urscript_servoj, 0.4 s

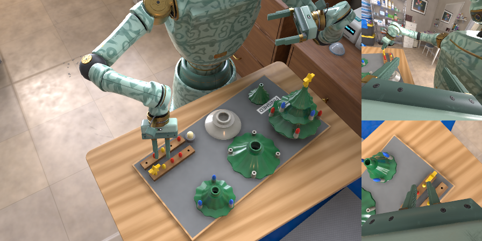R joints 71 67 -50 110 -155 104 23, 573 -402 111, 43 -15 -89, -33 -94 0, 26. L joints 53 29 -11 124 -89 98 -58, 383 82 308, -29 -94 -16, -96 29 3, 110. Torso joints 195. Base. Camera 1138 -502 1115, -54 17 -82, 36 93 -5
servoj([1.2323, 1.1739, -0.8771, 1.9248, -2.6975, 1.8106, 0.4026]) # right
rq_move(195) # right
servoj([0.9288, 0.5087, -0.1941, 2.1698, -1.5457, 1.7062, -1.0082]) # left
rq_move(0) # left
set_torso([0.195])
set_base([0.000, 0.000, 0.0000])

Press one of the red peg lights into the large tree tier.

servoj([1.0911, 1.2698, -0.8664, 2.0512, -2.7612, 1.8031, 0.6868]) # right
set_base([0.000, 0.000, -0.0001])
